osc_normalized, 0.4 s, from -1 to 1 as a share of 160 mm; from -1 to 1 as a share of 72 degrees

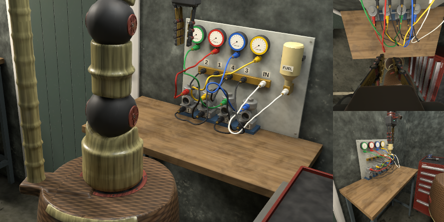R 547 -105 387, -1 0 -100, -37 -93 0, 26. Base. Camera -915 -298 746, 91 15 -39, 18 -98 3

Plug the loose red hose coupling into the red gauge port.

[-0.002, -0.004, -0.003, 0.000, 0.002, 0.000, -0.08, 0.000, 0.000, 0.000]
